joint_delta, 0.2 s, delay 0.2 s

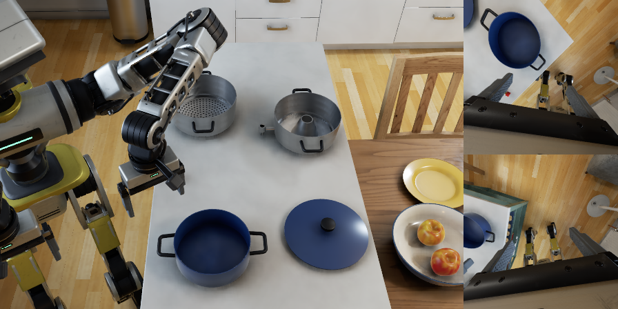R joints 116 27 -89 98 -66 98 -107, 397 -73 296, 0 0 -100, 0 -100 0, 110. L joints -34 131 51 120 123 -81 55, 349 211 255, 0 1 -100, -2 -100 0, 107. Torso joints 402. Base. Camera 976 14 1083, -58 36 -73, 53 85 0

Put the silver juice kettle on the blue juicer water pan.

L512401446481437423302485 B500500500
